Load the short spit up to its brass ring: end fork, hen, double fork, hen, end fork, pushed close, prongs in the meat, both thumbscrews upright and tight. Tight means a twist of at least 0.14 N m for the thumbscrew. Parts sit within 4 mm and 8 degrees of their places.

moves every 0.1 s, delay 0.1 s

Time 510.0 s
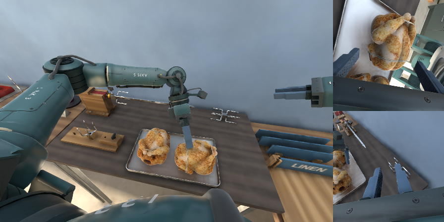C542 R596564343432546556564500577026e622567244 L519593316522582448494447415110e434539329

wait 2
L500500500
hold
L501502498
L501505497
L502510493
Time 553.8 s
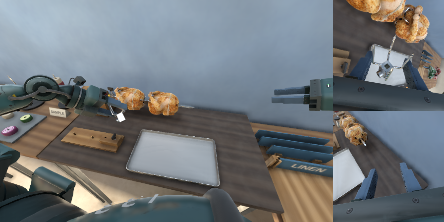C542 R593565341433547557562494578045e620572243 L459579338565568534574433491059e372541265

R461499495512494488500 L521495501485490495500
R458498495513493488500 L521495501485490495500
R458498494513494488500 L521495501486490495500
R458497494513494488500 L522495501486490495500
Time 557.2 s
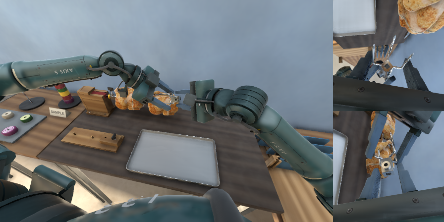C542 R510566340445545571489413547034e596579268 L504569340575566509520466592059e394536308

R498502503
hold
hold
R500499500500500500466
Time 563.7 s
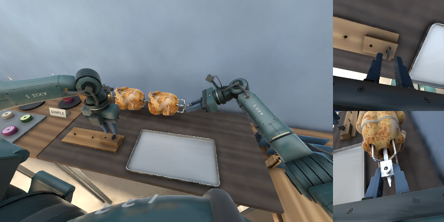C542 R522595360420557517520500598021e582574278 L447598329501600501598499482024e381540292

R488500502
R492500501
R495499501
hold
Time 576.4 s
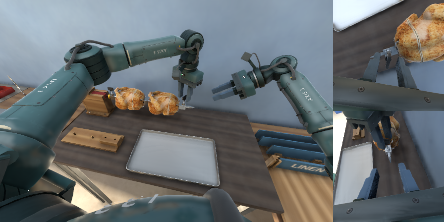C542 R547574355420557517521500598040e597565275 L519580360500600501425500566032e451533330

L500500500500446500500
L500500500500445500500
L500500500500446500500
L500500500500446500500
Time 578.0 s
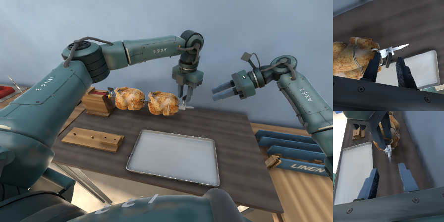C542 R547574355420557517520500598040e597565275 L519581360500600501578501438032e451531330

L500500500500445500500
L500500500500445500500
L500500500500447500500
L500500500500446499500
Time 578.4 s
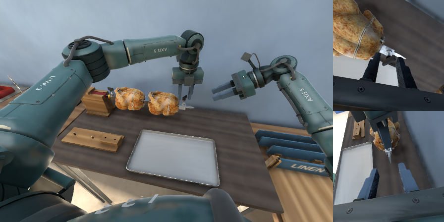C542 R547574355420557517521500598040e597565275 L520580360500600501599500514032e451530330

L500500500500446499500
L500500500500446500500
L500500500500446500500
L500500500500446500500
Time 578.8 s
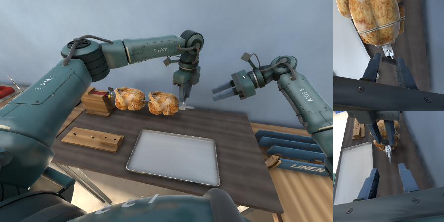C542 R547574355420557517521500598040e597565275 L520581360500600500559500581032e451530330

L500500500500450500500
L500500500500468500500
hold
L500500500500498500500
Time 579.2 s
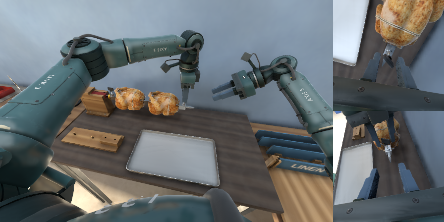C542 R547574355420557517521500598040e597565275 L520581360500600500505500600032e451529330

L500500500500500500468
hold
hold
hold
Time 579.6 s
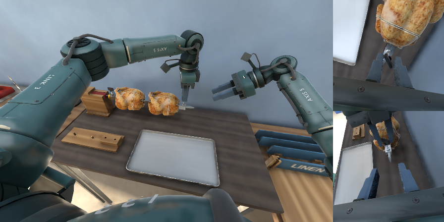C542 R547574355420557517521500598040e597565275 L520581360500600500505500600015e451529330

hold
hold
hold
hold
L500500500500522500500
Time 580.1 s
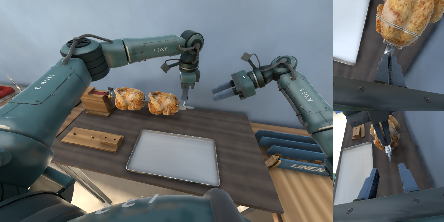C542 R547574355420557517520500598040e597565275 L520581360500600501505499600005e451529330

L500500500500544500500
L500500500500553500500
L500500500500555501500
L500500499500555501500
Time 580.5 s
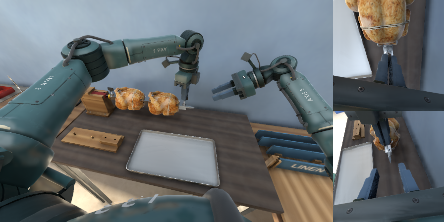C542 R547574355420557517521500598040e597565275 L520581360500600501562499579005e451530330

L500500499500554500500
L500500499499554500500e500499500
L500500499499554501500
L500500499499554501500
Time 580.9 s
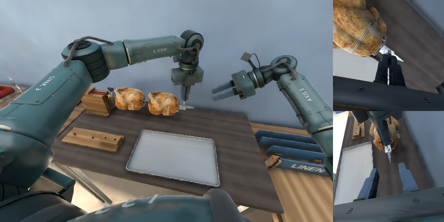C542 R547574355420557517520500598040e597565274 L520581360500600501599500511005e451530330

L499500499499555501500
L499500499499555501500
L499500498499554500500
L499500499499554501500
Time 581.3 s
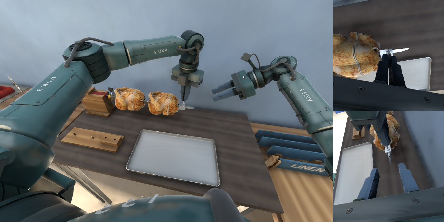C542 R547574355420557517521500598040e597565274 L520581360500600501577501436005e451531330

L499500499499554501500
L499500499500555501500
L498500499500554501500
L498500500499554501500
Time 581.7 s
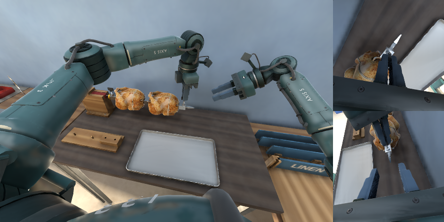C542 R547574355420557517521500598040e597565275 L520581360501600501508501400005e451532330

L498500500499554501500
L498500500500555501500
L498500500500555501500
L499500501500554501500
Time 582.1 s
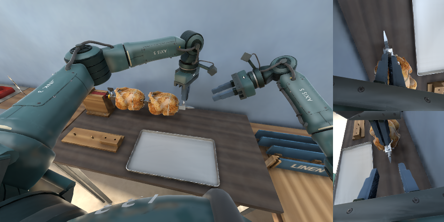C542 R547574355420557517520500598040e597565275 L520581360501600501433501425005e451533330

L499500501500553501500
L499500501500554501500
L499500501500554500500
L499500501500555500500
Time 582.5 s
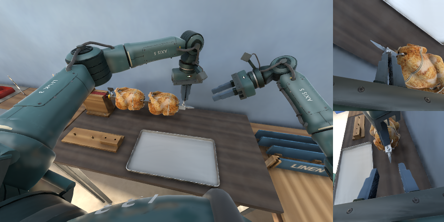C542 R547574355420557517521500598040e597565275 L520581360500600500400500495005e451533330

L500500500500554500500
L500500500500554501500
L500500500500551501527
L500500500500532500500
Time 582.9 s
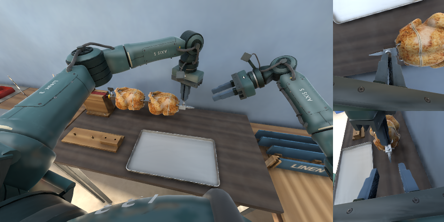C542 R547574355420557517521500598040e597565275 L519581360500600500427500568005e451534330

hold
L500500500500502500500
hold
hold
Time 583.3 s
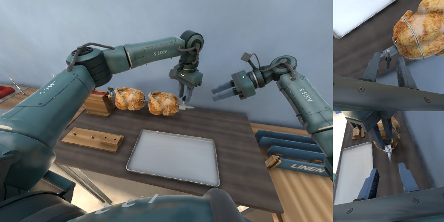C542 R547574355420557517521500598040e597565275 L519581360500600500441500581032e451534330

L500500500500496500500
L500500500500477500500
L500500500500457500500
L500500500501448500500e500497500
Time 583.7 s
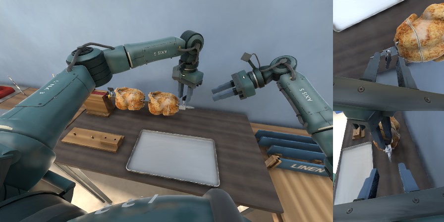C542 R547574355420557517520500598040e597565275 L519581360500600500425500566032e451534330

L500500500501446500500
L500500500500445499500
L500500500500446499500
L500500500500446500500
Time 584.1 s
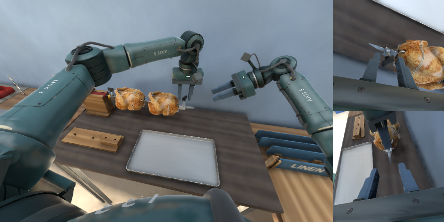C542 R547574355420557517520500598040e597565275 L519581360500600501400500493032e451533330

L500500500500445500500
L500500500500446500500
L500500500501445500500e498496499
L500500500501445500500
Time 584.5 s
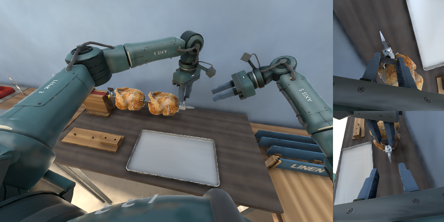C542 R547574355420557517521500598040e597565275 L520581360500600500436500423032e451533330

L500500500500446500500
L500500500500446499500
L500500500500445499500
L500500500500445500500
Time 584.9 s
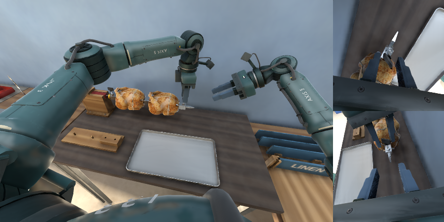C542 R547574355420557517521500598040e597565275 L520581360500600501510501400032e451532330

L500500500500445500500
L500500500501446500500
L500500500501446500500
L500500500500447500500e500494499
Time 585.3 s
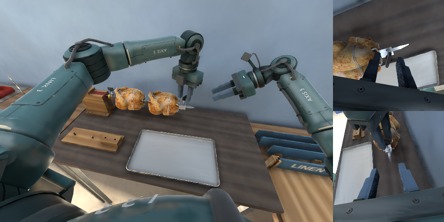C542 R547574355420557517520500598040e597565275 L519581360500600501579501438032e451532330

L500500500500445500500
L500499500500446500500
L500500500500446499500
L500500500500445499500
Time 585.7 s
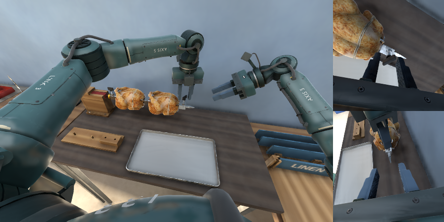C542 R547574355420557517520500598040e597565275 L520580360500600500599500514032e451530330

L500500500500446500500
L500500500500446500500
L500500500500446500500
L500500500500446500500
